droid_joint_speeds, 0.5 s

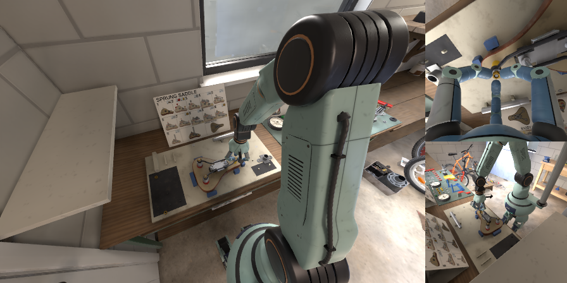R joints 11 19 126 3 29 -49, 365 -73 92, 0 0 -100, 81 59 0, 16, tips 0 -16 132, 14 8 132, -14 8 133. Torso joints 283. Base. Head -22 51. Camera 43 182 709, 59 -23 -77, -37 -93 0

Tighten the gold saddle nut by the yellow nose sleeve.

[0.00, 0.00, 0.00, 0.01, 0.00, -2.08, 0.88, 0.000, 0.000, 0.000, 0.000, 0.000, 0.000, 0.000, 0.000, 0.000, 0.000, 0.000, 0.000, 0.000, 0.00, 0.00]
